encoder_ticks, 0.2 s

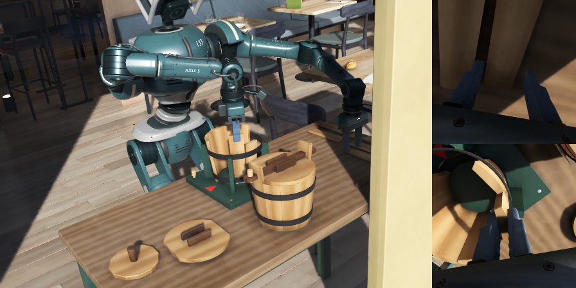R joints 111 22 -111 92 115 -77 3, 455 -61 198, -8 4 -100, 86 -50 -9, 11. L joints 72 53 -85 74 82 -78 21, 521 378 32, 0 0 -100, 1 -100 0, 48. Torso joints 350. Base. Camera 1504 -810 756, -77 49 -41, 58 81 -11
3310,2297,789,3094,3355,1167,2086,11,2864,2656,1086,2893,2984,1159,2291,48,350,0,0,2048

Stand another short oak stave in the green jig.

3281,2296,771,3102,3333,1202,2086,0,2852,2649,1082,2882,2980,1175,2289,48,351,0,0,2048
